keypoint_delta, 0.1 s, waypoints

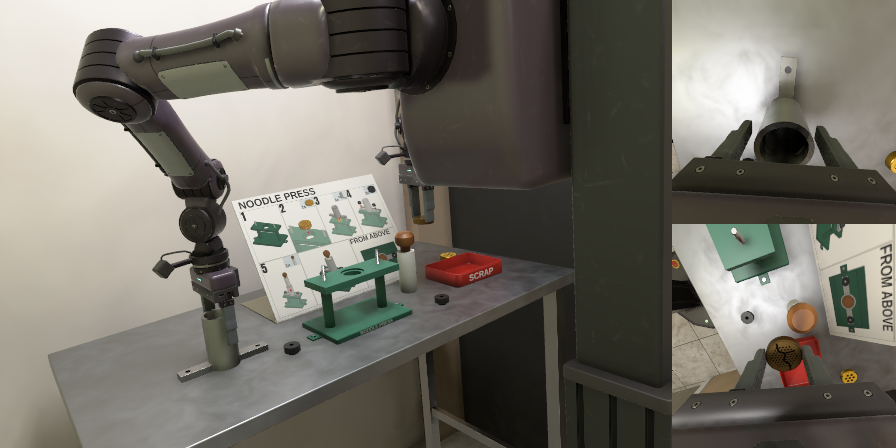R 175 236 1165, 0 100 0, -39 0 92, 47. L -254 356 891, 0 100 0, -57 0 82, 82. Base. Camera 421, -2 20 98, 99 11 0

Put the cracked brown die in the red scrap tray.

R560500550496500516504500484 L500501499499499500500500501 B500500500
